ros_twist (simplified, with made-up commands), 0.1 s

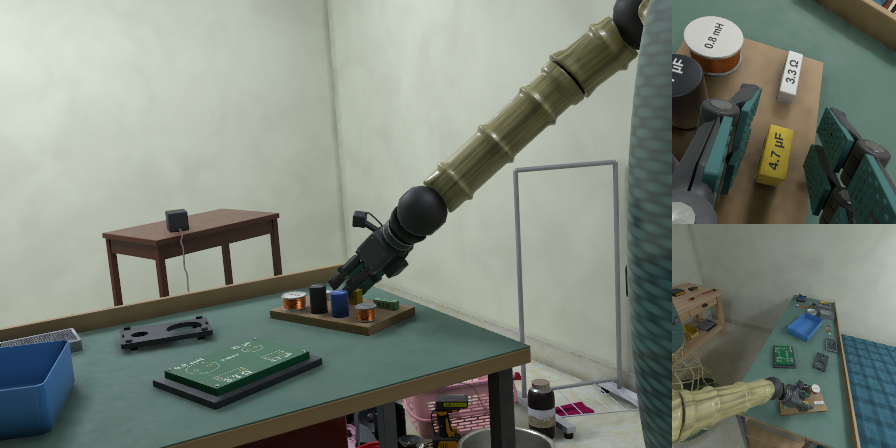R 867 -465 55, 76 -6 -64, -7 -100 0, 44. Camera -1 696 421, 60 -78 -17, -80 -60 -8

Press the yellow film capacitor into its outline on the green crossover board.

twist: {linear: {x: 0.000, y: -0.004, z: -0.005}, angular: {x: 0.00, y: 0.00, z: 0.00}}
gripper: {position: 0.044}
